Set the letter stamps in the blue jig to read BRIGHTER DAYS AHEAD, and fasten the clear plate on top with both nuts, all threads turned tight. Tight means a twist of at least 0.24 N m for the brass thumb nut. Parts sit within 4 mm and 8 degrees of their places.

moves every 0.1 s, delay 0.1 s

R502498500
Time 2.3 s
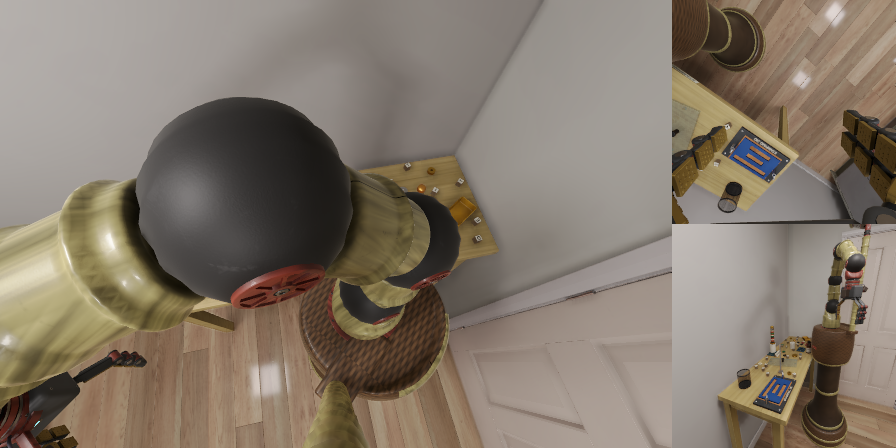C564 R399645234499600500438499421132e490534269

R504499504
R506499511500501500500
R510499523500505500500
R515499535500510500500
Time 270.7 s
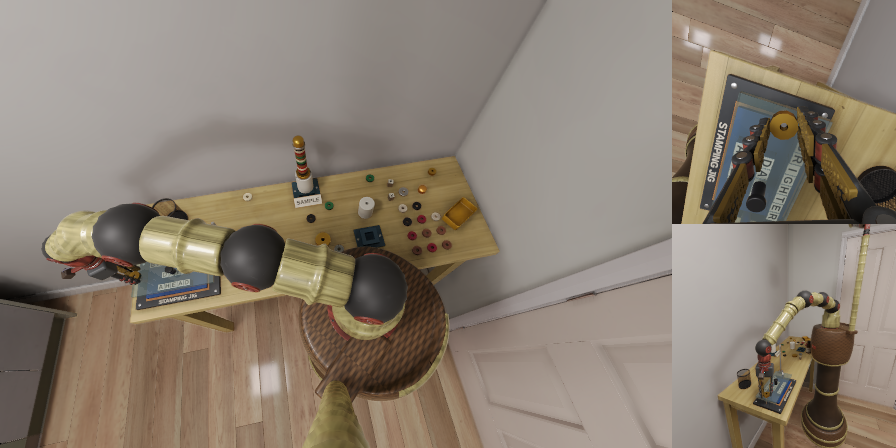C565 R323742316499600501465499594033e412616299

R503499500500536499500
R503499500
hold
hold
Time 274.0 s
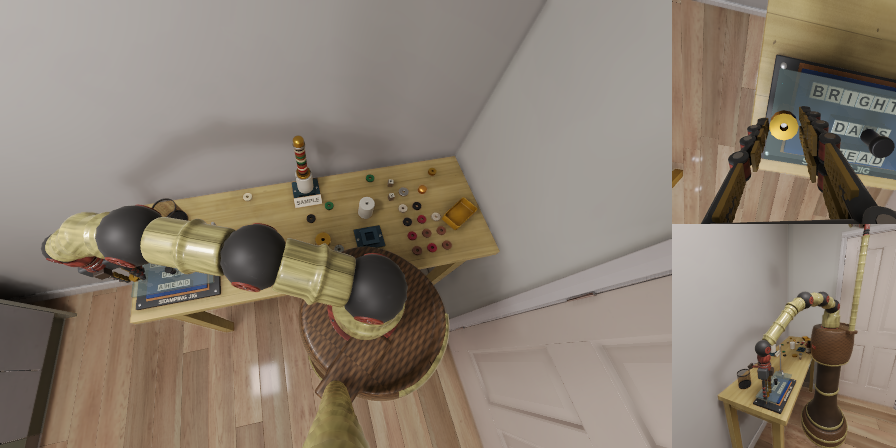C565 R323742316501600501580499560039e412617299

R502498500499449500500
R502498501500487500500
R502498500501530500500
R502498500501554500500
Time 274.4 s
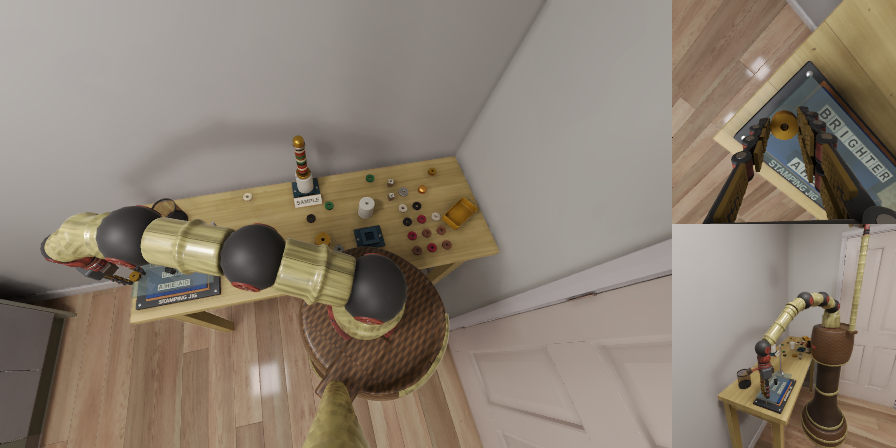C565 R323742316501600500566499575034e412618299

R502498500500559500500
R502498500501559500500e496510501
R503498500501559500500
R503498500501558500500
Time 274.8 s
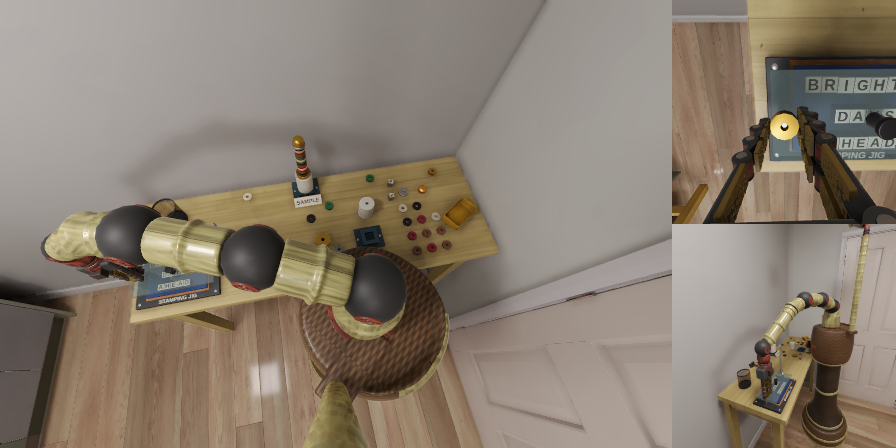C565 R323742316501600500600499502033e412617299

R503498500500558500500
R503498500500559500500
R503498500500559500500
R503498499501559500500
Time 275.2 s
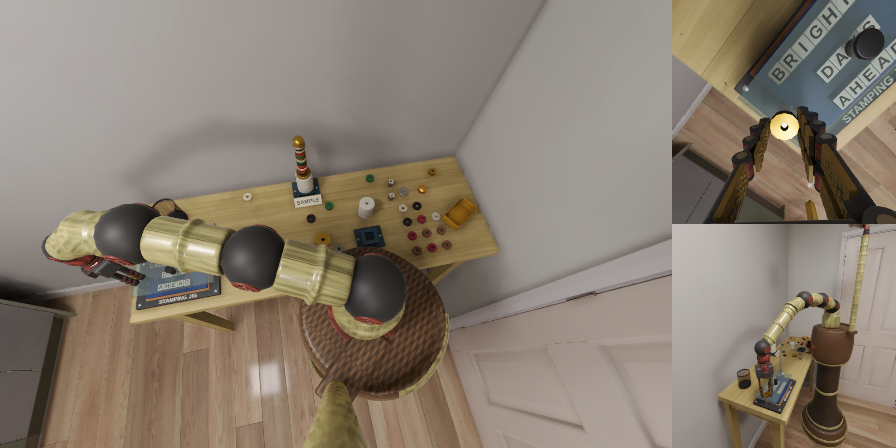C565 R323743316500600499569499427033e412616300

R503498499501559500500
R503498499501559500500
R502498499501558500500
R502498499501558500500
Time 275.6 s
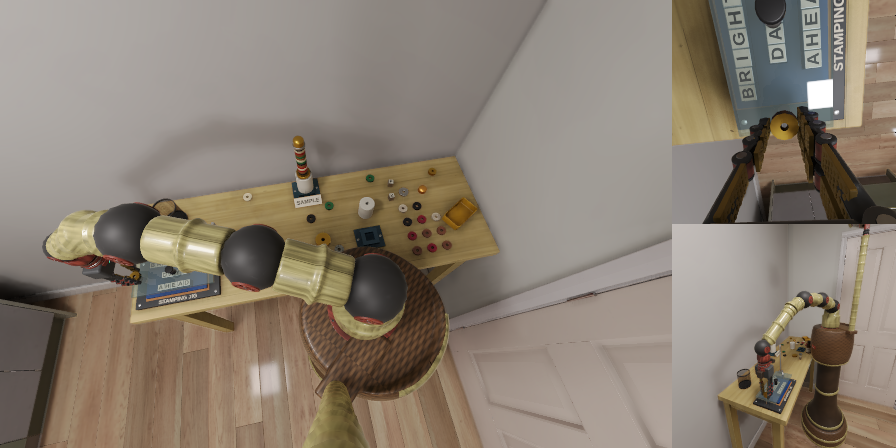C565 R323743315500600499492499400033e412616299

R502498499501559500500
R502498499501559500500
R502498499501558500500
R502498499501558500500
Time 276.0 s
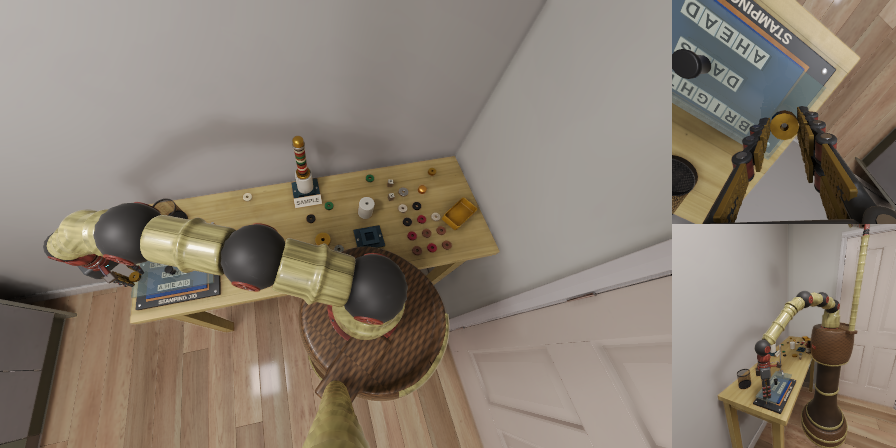C565 R323743316499600499421499439033e412616299

R502498499501559499500
R501498499501559499500
R501498499501558499500
R501498499501558500500
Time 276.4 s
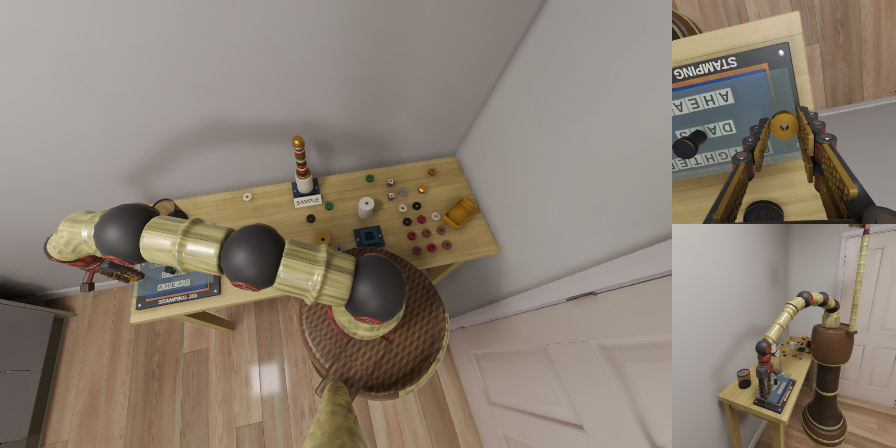C565 R323743316499600500400499507033e412616299

R501498499500559500500
R501498500500559500500
R501498500500559500510
R501498500501559500506
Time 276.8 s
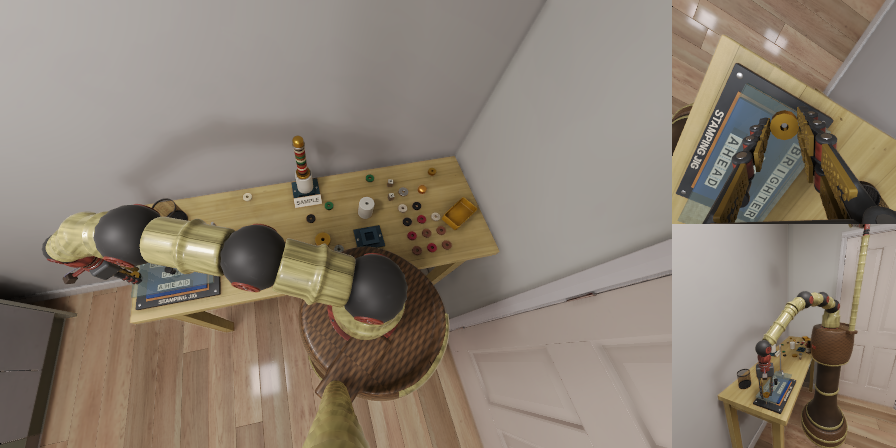C565 R323743316500600501438499579033e412617299

R502498500501555500500
R502498500500535500500
R502498500500514501500
hold
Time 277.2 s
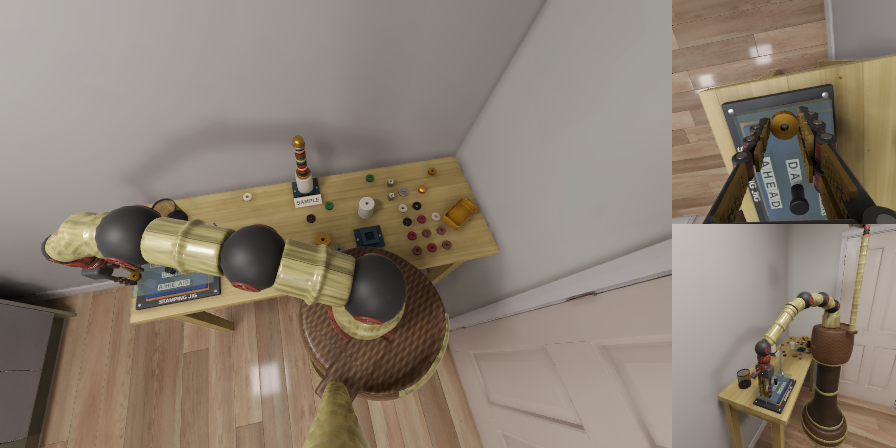C565 R323743316500600500497500600036e412617299

hold
hold
hold
R502497501500477500500
R502497501500454500500
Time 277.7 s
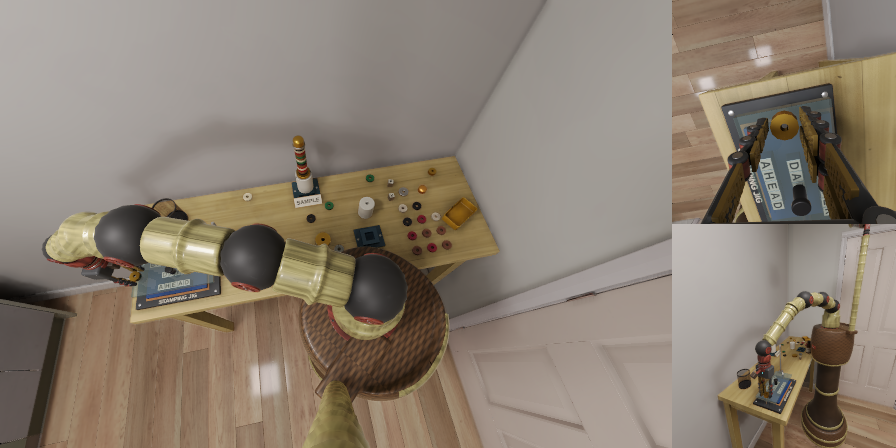C565 R323743316500600501494499600040e412617299

R502497500500442500500
R502498500500441500500
R502498500499441500500
R502497500499441500500
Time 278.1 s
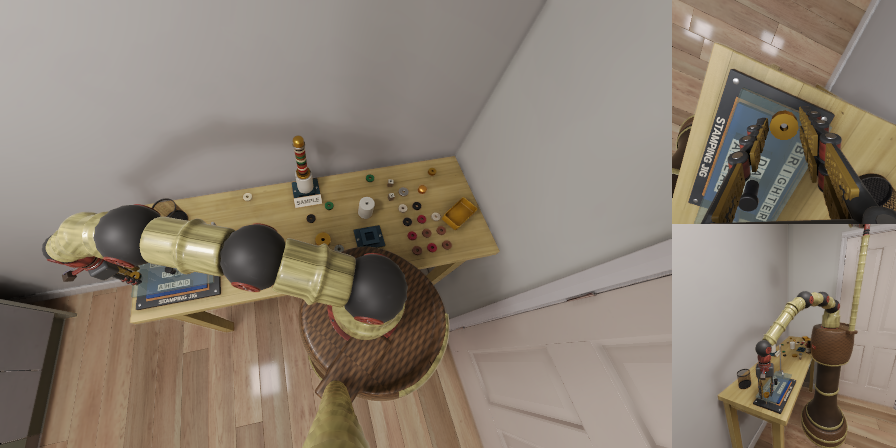C565 R323743316500600501424499565040e412617299

R502497500499442500500
R502497500500442500500
R502498500500441500500
R502498500499441500500
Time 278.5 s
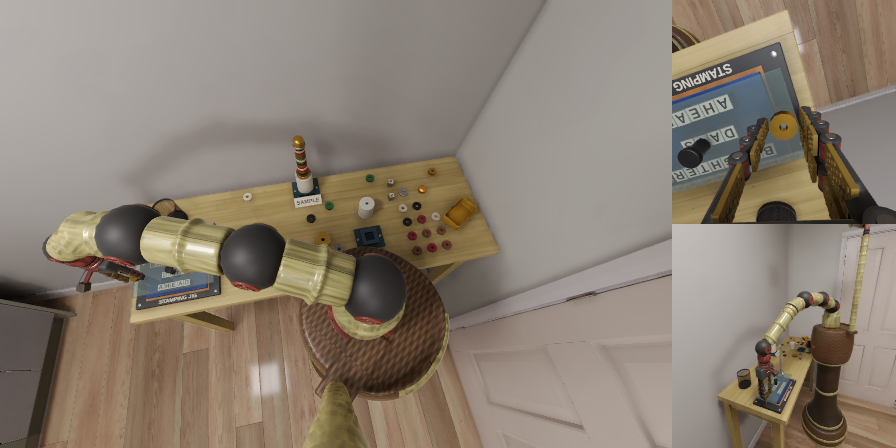C565 R323743316499600500401499487040e412617299

R502498500499441500500
R502498500499442500500
R502498500500442500500
R503498500500441500500
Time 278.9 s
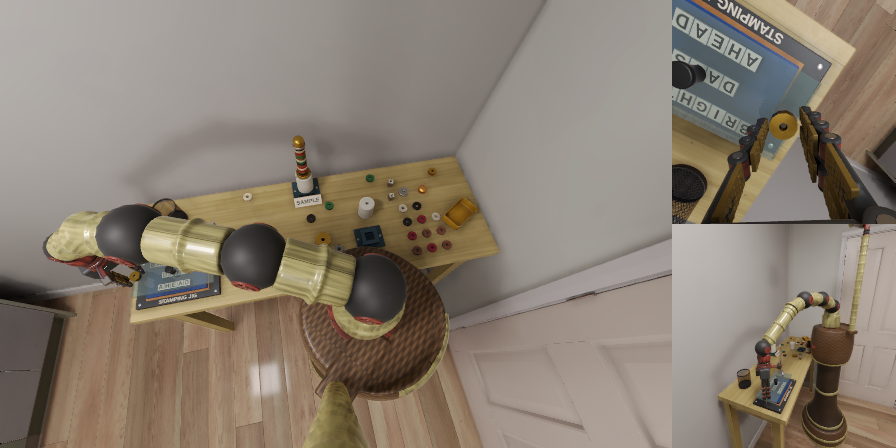C565 R323743316500600499443499418040e412617299

R503497500499441500500
R502497500499442500500
R502498500499442500500
R502498500500441500500
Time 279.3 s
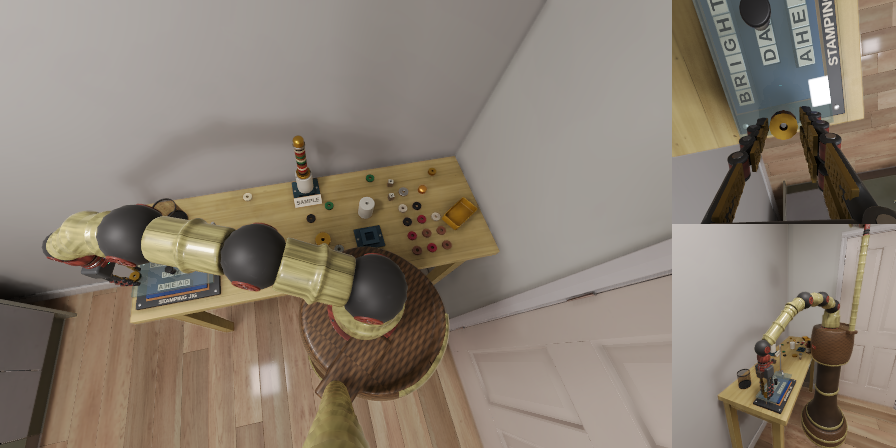C565 R323742316500600499512499401040e412617300

R502498500500441501500
R502498500499441501500
R503498500499442500500e495511501
R503498500500442500500
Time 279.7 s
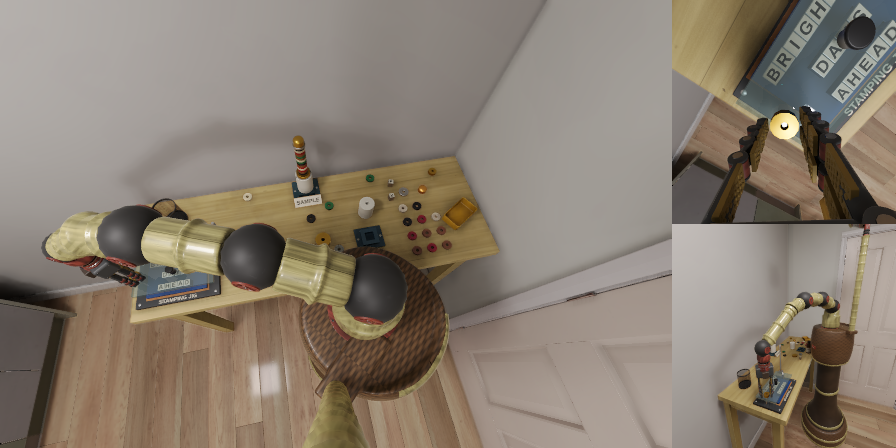C565 R323743316501600499587499451040e412618300

R502498500500441500500
R502498500499441500500
R502497500499441500500
R503498500499442500489
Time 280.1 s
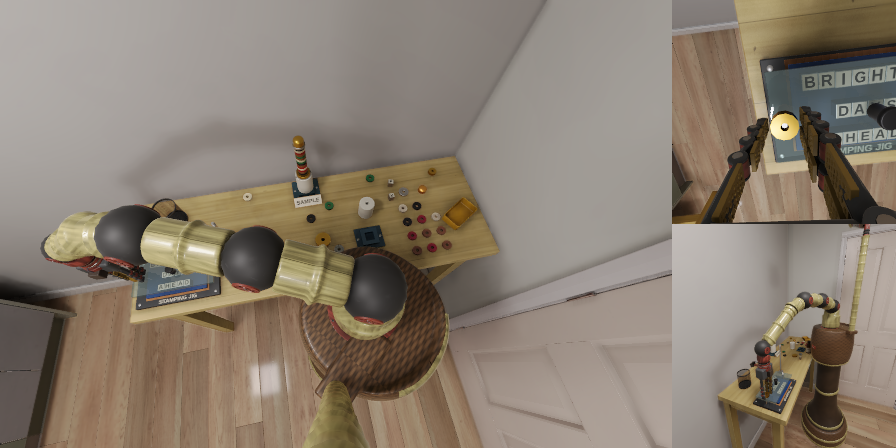C565 R323743316501600500595499532040e412617299

R502497500500442501500
R502497500500449501500
R502497500500487500500
R503498500500530500500
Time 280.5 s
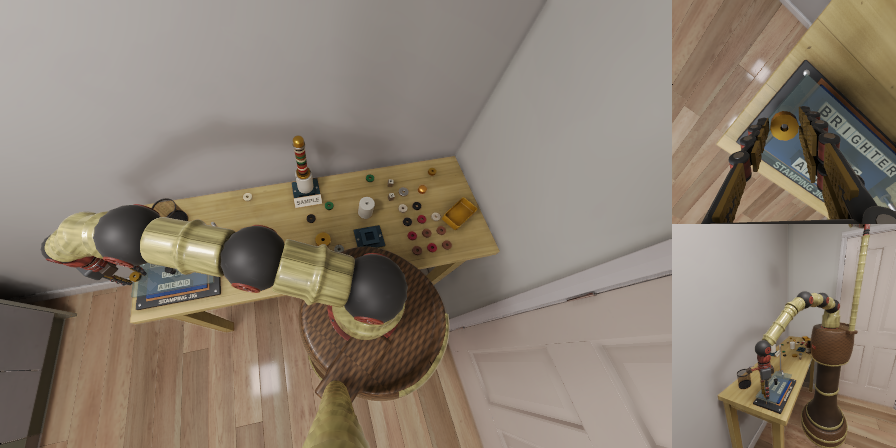C565 R323743316500600501552499585035e412617299

R503498500500554500500
R503498500500559500500
R503498500501559500500
R503498499501559500500
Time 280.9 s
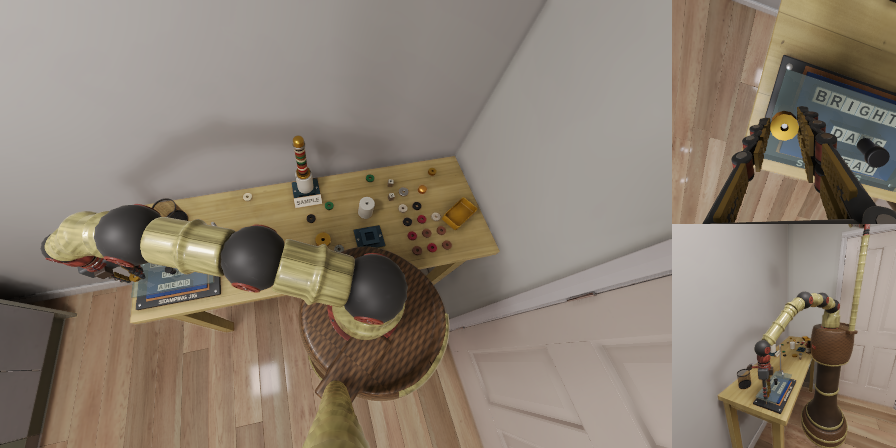C565 R323743316501600500595499533034e412617299

R503498499500559500500
R502498499500558500500
R502498499500558500500
R502498499500559500500
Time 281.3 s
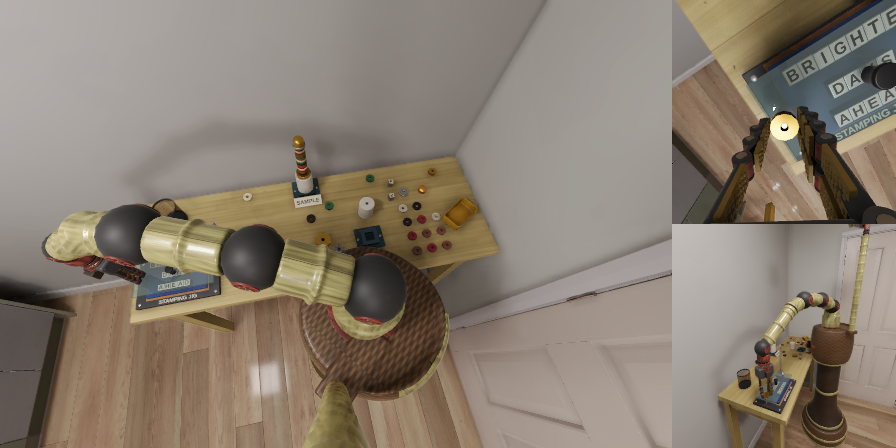C565 R323743316501600500588499452034e412617299

R502498499500559500500
R502498499501559500500
R501498499501559500500
R501498499501559500500
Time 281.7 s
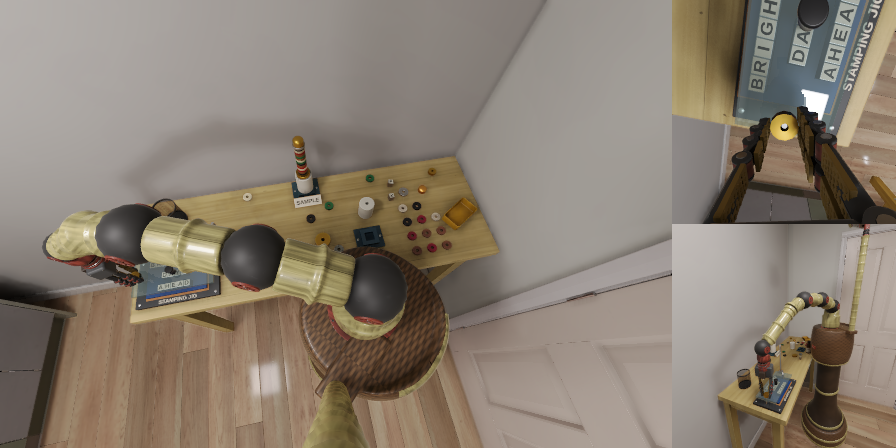C565 R323743316501600499523499403034e412617299

R501498499501558501500
R501498499501558501500
R501498499501559500500
R501498500501559500500
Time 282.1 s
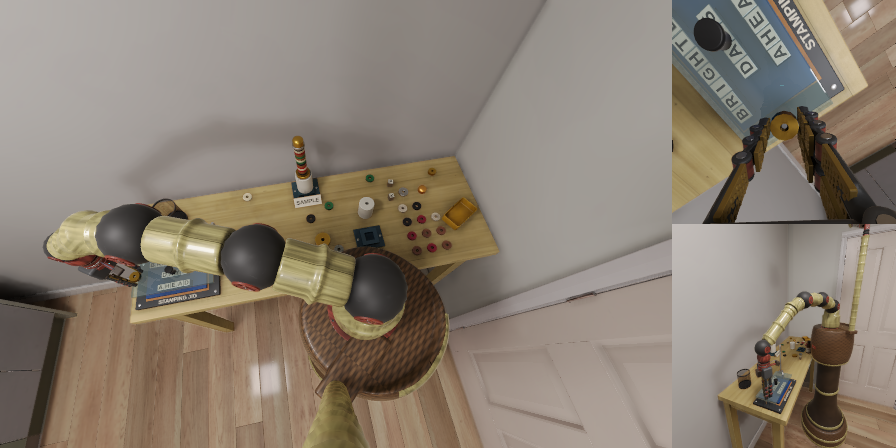C565 R323743315500600499444499417034e412617299

R501498500501558500500
R501498500502558500500
R501498500501559500500
R501498500501559500500
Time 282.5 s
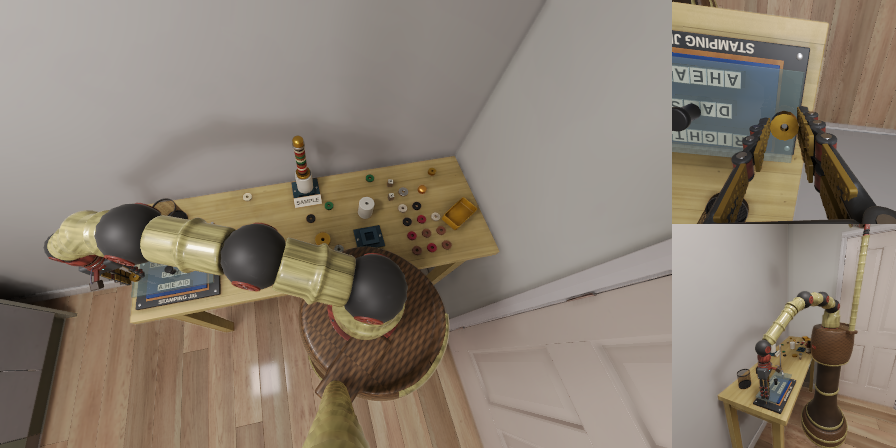C565 R323743316499600500401499486034e412616299

R501498500500559500500
R501498501500559500500
R501498501501559500500
R502498501501558500510
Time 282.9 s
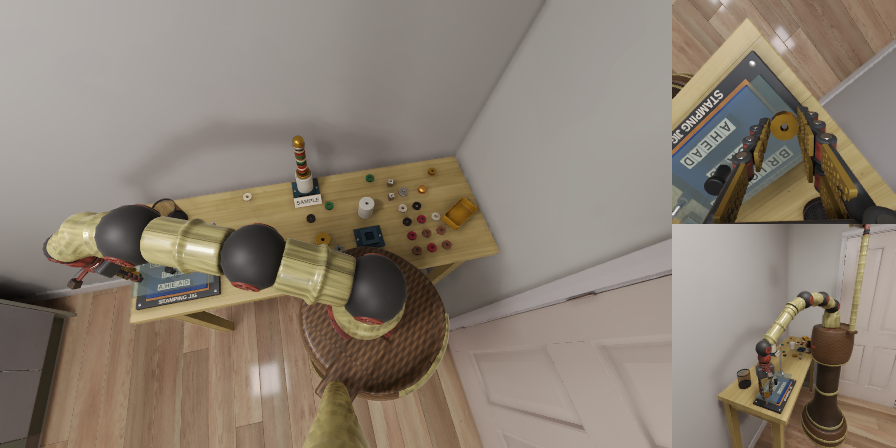C565 R323743316499600500417499556033e412617299

R502498501501558500506
R502498501500555500500
R502498501500536500500
hold
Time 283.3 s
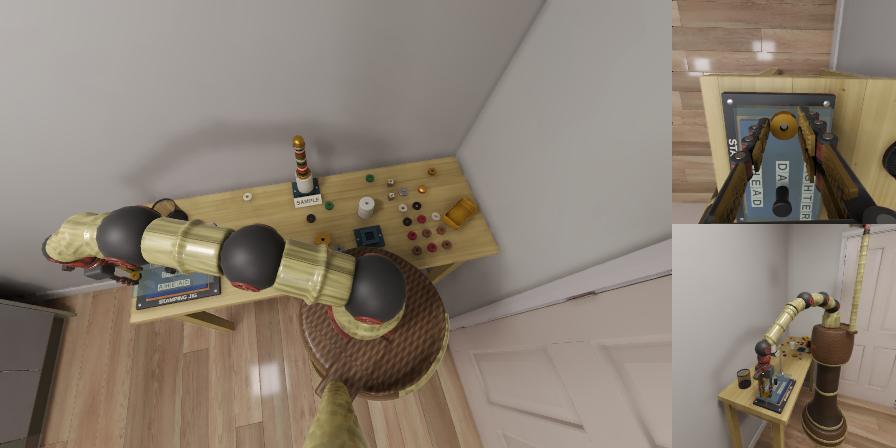C565 R323743316500600500484500599038e412618299

R503498499501502500500
hold
hold
hold
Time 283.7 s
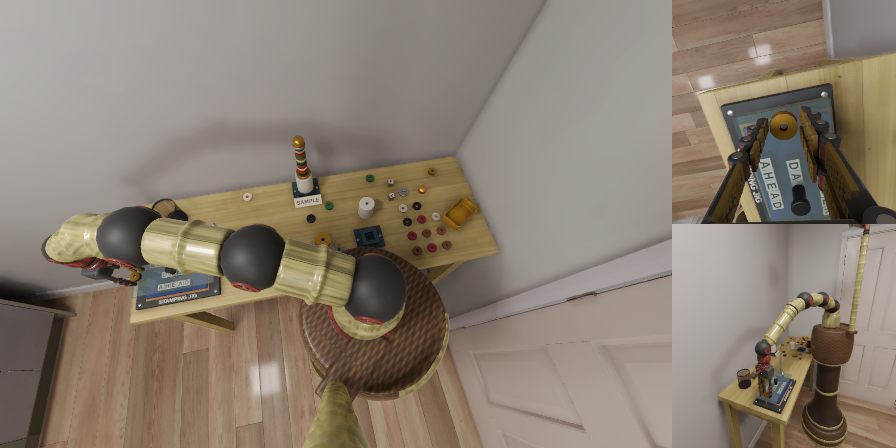C565 R323743316501600501497499600040e412618299

hold
R502498501499477501500
R502498501499454501500
R502498500500442500500
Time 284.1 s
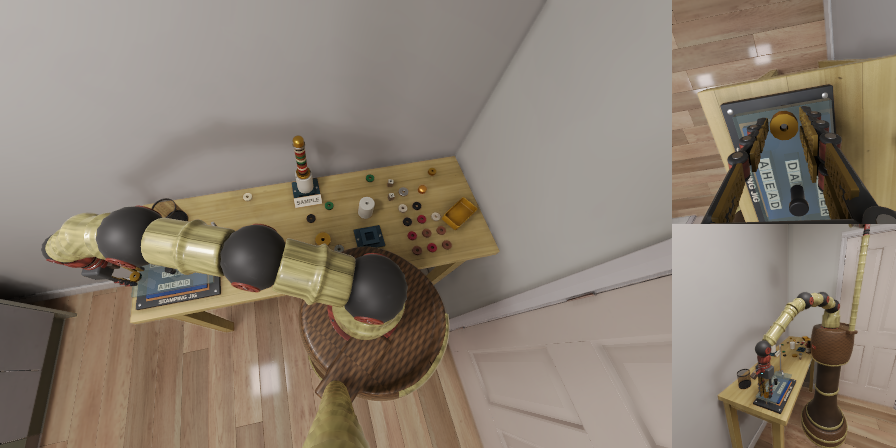C565 R323743316500600500476500597040e412617299

R502498499500441500500
R502497499499441500500
R502497500499442500500
R502497501499442500500
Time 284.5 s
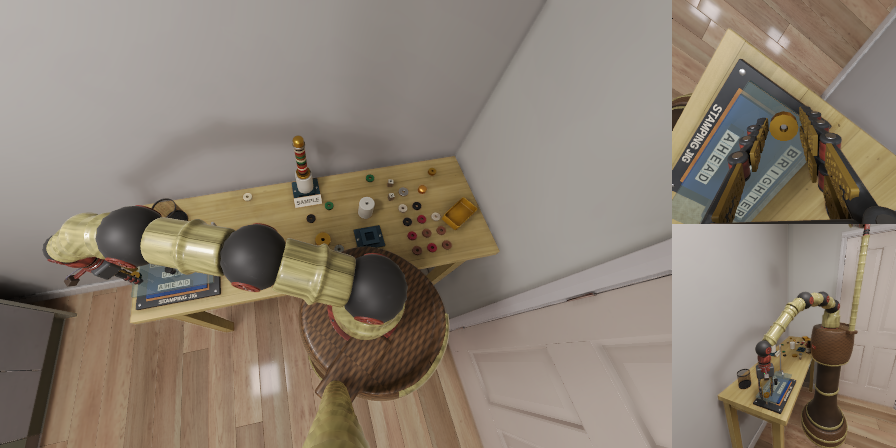C565 R323743316500600500412500547040e412617299

R502498501500441500500
R502498500500441500500e496510501
R502498499499441500500
R502498500499442500500
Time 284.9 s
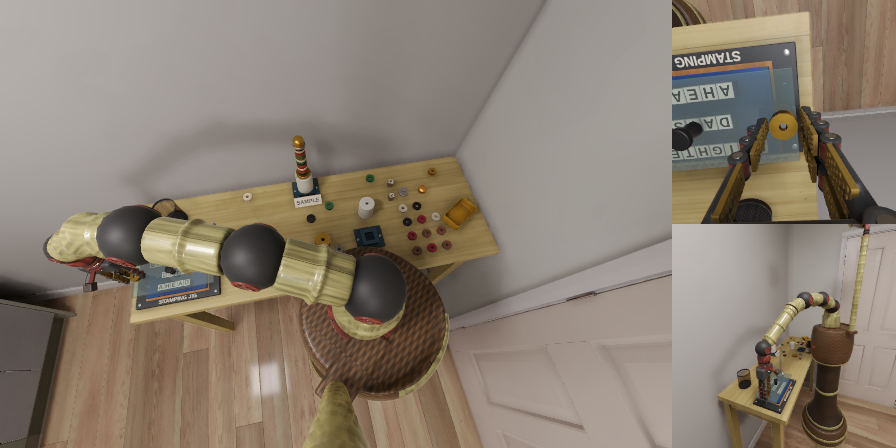C565 R323743316499600500403500477040e412617299

R503498501499442500500
R503497500499442500500
R503497500500441500500
R502498500500441501500
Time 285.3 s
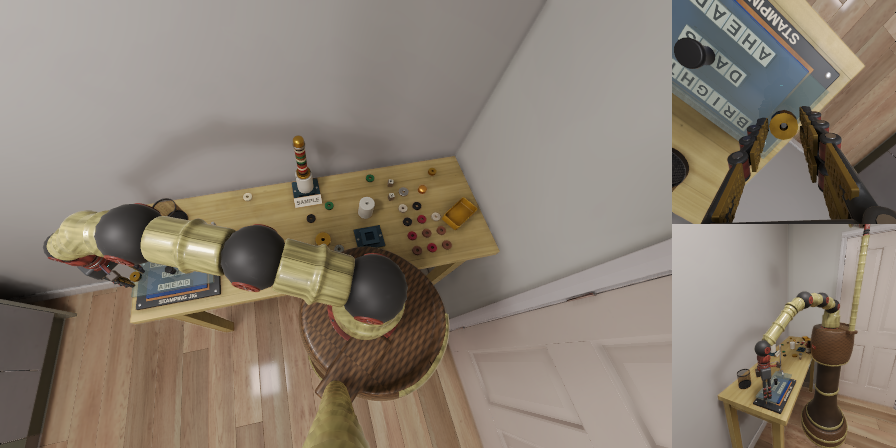C565 R323743316500600499461499408040e412617300

R502498500499441500500
R502498500499442500500
R502498500500442500500
R502498500500441500500
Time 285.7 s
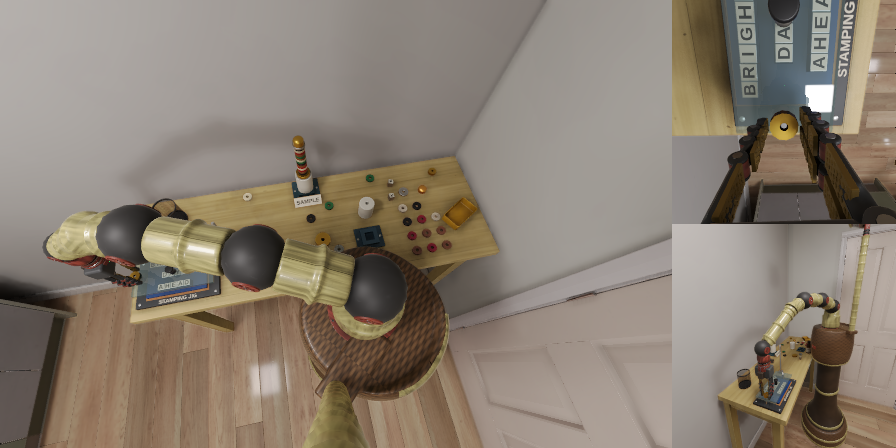C565 R323743316500600499542499409040e412618300

R502497500499441500500
R502497500499441500500
R503498500499442501500
R503498500500442501500
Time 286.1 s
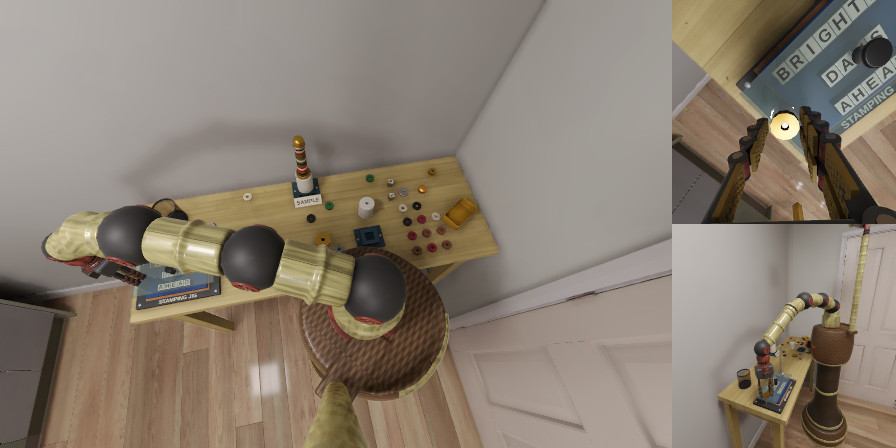C565 R323743316501600500596499471040e412618299

R502497500500442500500
R502497500500441500500
R502498500499441500489
R502498500499441500500
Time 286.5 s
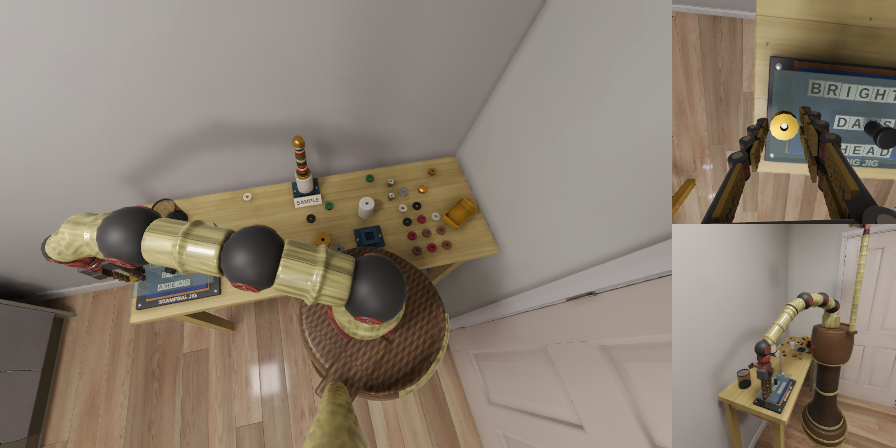C565 R323743316501600500591499541040e412618299

R502498500499449500500
R502498500500488500500
R502497500500530501500
R502497500501554501500
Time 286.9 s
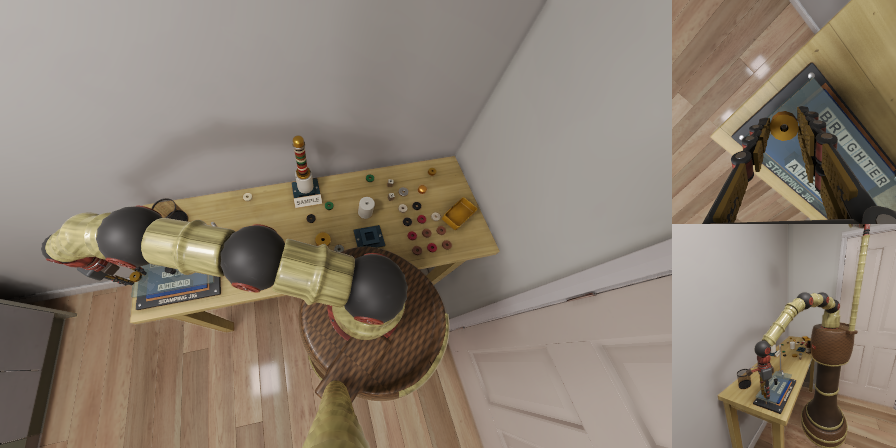C565 R323743316501600500558499581034e412618299

R502497500501559500500
R502497500500559500500
R502497500500558500500
R502497500501558500500
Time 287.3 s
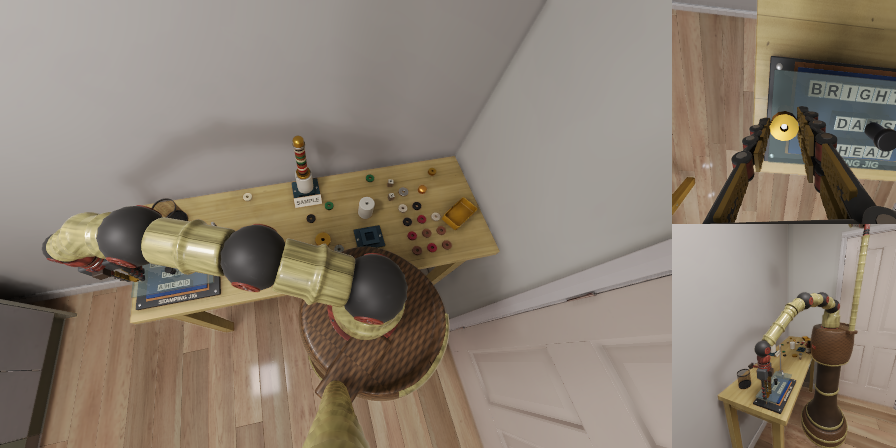C565 R323743316501600500597499523034e412618299

R502497500501559500500
R502497500500559500500
R502497500500559500500
R502497500500559500500
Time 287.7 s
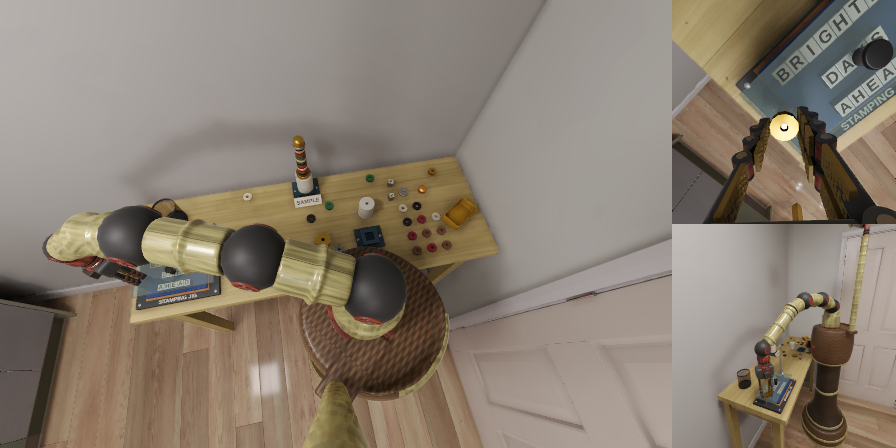C565 R323743316501600499576499435034e412618300

R502497499501559500500
R502497499501558500500
R501497499501558500500
R501497500501559501500
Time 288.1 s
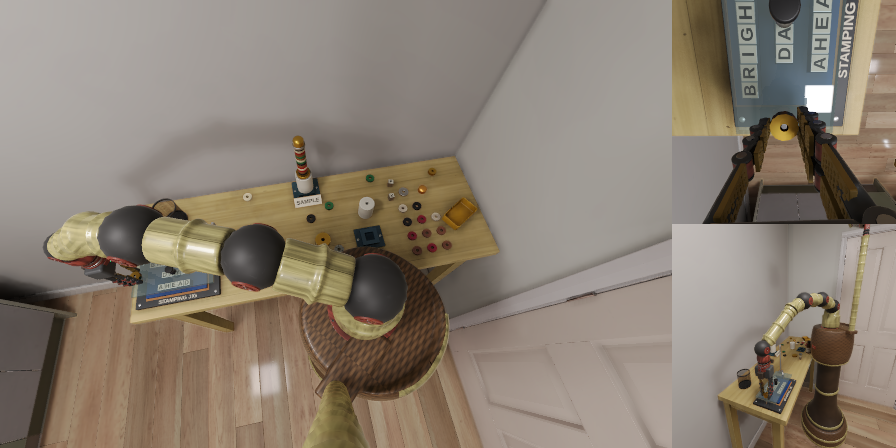C565 R323743315500600499503499400034e412618299

R501497500501559501500
R501497500502559500500
R501497500501558500500
R501498500501558500500e496509499
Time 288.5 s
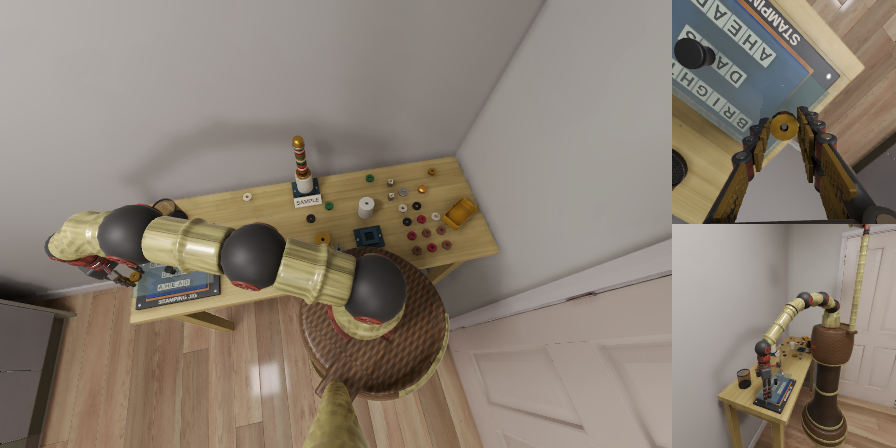C565 R323743316500600499428499431034e412618299

R501498500501559500500
R501498500501559500500
R501498500501559500500
R501498500501558500500
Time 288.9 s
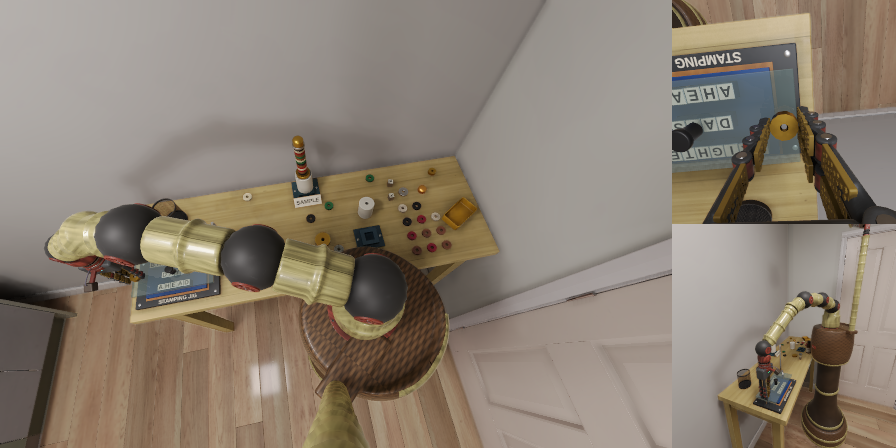C565 R323743316499600500400499497034e411617300

R501498500501558500500
R501498500501559500500
R502498501501559500510
R502498501501559500506
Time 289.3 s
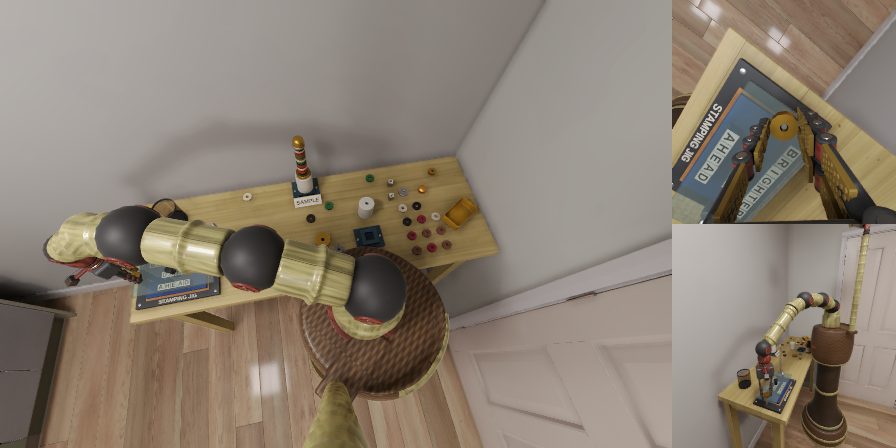C565 R323744316500600501438500579034e411618299

R502498501501555501500
R502498501501535501500
R502497500501514500500
hold
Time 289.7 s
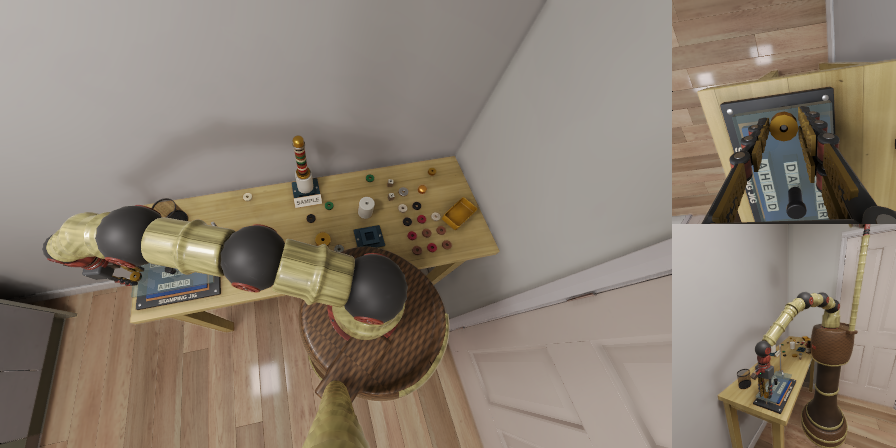C565 R323743316500600501496499600041e412618299

hold
hold
hold
R503498501500477501500
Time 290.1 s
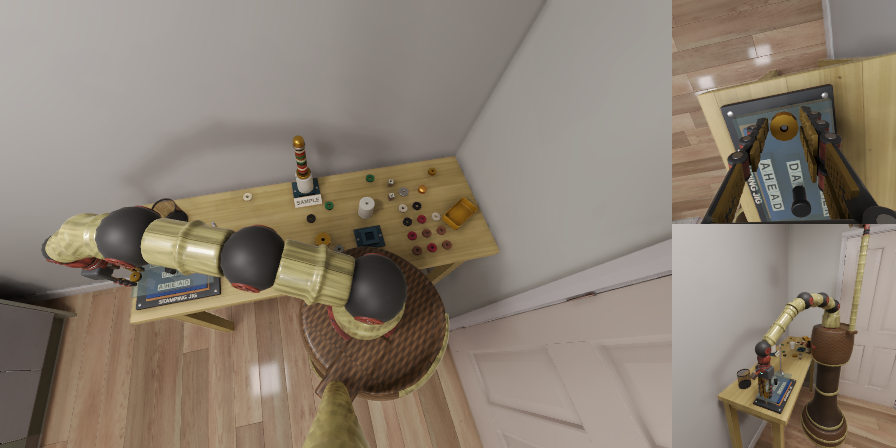C565 R323743316501600501496499600040e412618299

R503499501499454500500
R503498500499442500500
R503498500499441500500
R503497500500441500500
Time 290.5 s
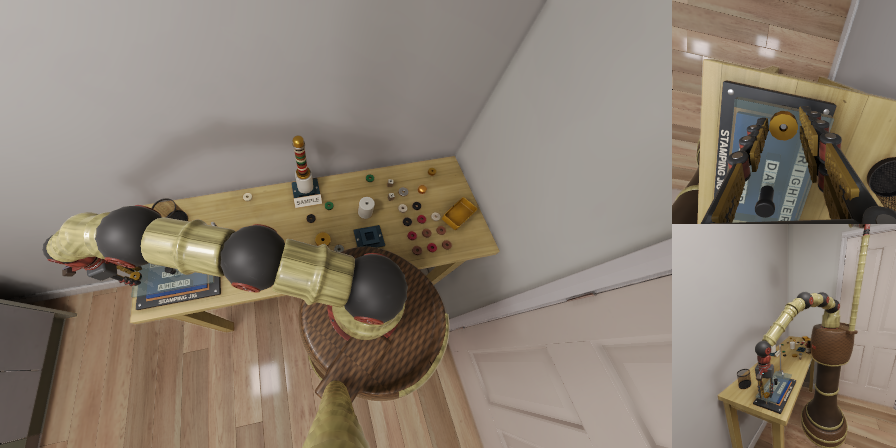C565 R323744316500600501448500585040e412618299

R503498500500442500500
R502498500499442500500
R502498500499441500500
R502498500499441500500
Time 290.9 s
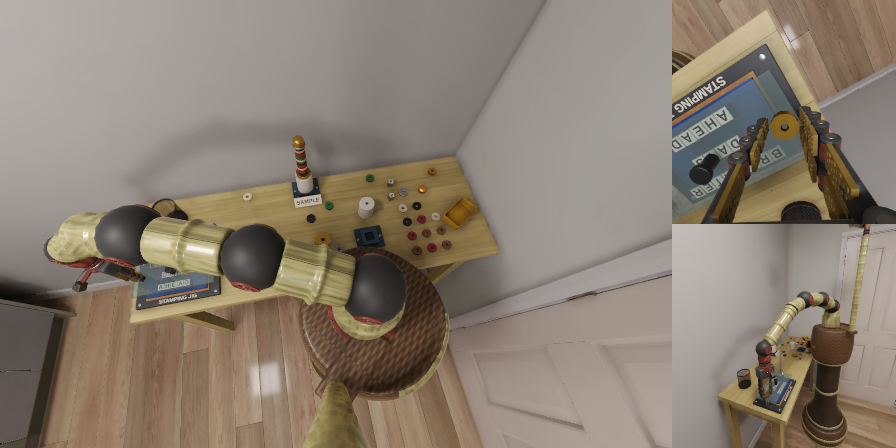C565 R323743316500600500400500508040e412617299

R502498500499441500500
R502498500499442500500
R502498500500442500500
R502498500500441500500
